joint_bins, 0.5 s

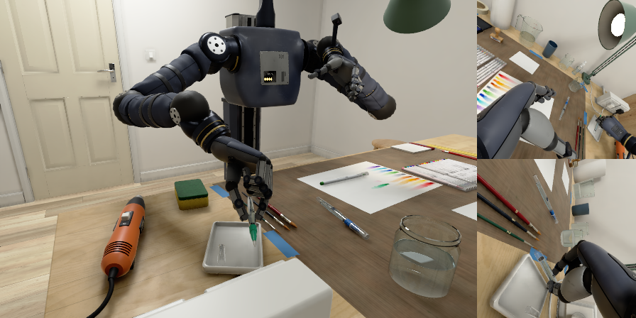R joints 27 59 -24 93 75 -45 -65, 614 -392 809, 56 -24 -79, 45 89 5, 3, tips 15 33 124, 16 58 126, 6 44 67, -10 41 60, -21 40 55. L joints 53 22 -53 143 24 -99 138, 427 -34 1009, 29 -86 -42, -87 -42 26, 96, tips 15 12 123, 21 -106 124, 4 -106 125, -13 -107 122, -28 -104 102. Torso joints 588. Camera 975 -616 1043, -83 46 -31, 48 88 0

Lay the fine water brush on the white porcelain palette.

121 131 131 120 127 136 130 0 128 128 128 128 128 128 128 128 128 128 129 127 128 129 127 128 128 128 128 128 128 128 255 128 128 128 128 128 128 128 128 128 128 128 128 128 128 128 128
